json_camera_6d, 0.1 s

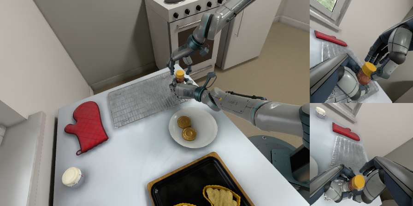R 112 -141 696, 15 64 76, -96 -9 26, 53, tips 15 13 122, 21 81 123, 4 81 123, -13 81 119, -27 82 106. L 114 -112 740, -9 -53 84, 99 -15 1, 33, tips 12 -19 122, 16 -66 122, 3 -67 123, -15 -68 119, -28 -62 108. Camera 1352, -15 -65 -75
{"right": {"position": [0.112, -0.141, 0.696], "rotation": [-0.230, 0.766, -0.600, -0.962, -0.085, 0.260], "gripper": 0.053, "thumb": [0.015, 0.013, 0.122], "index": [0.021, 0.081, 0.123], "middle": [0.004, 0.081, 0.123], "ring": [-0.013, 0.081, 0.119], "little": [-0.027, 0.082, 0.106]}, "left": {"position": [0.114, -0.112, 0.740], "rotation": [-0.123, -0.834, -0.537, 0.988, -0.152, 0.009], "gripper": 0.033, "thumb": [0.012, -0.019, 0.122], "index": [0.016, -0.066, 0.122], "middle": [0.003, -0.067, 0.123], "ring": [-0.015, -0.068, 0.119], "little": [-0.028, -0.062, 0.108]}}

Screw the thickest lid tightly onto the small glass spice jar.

{"right": {"position": [0.113, -0.141, 0.696], "rotation": [0.143, 0.742, -0.656, -0.979, 0.203, 0.017], "gripper": 0.053, "thumb": [0.015, 0.014, 0.122], "index": [0.021, 0.081, 0.123], "middle": [0.004, 0.081, 0.123], "ring": [-0.013, 0.081, 0.119], "little": [-0.027, 0.082, 0.106]}, "left": {"position": [0.114, -0.112, 0.740], "rotation": [-0.123, -0.834, -0.537, 0.988, -0.152, 0.009], "gripper": 0.018, "thumb": [0.019, -0.067, 0.099], "index": [0.019, -0.039, 0.113], "middle": [0.004, -0.052, 0.117], "ring": [-0.014, -0.063, 0.118], "little": [-0.028, -0.062, 0.108]}}
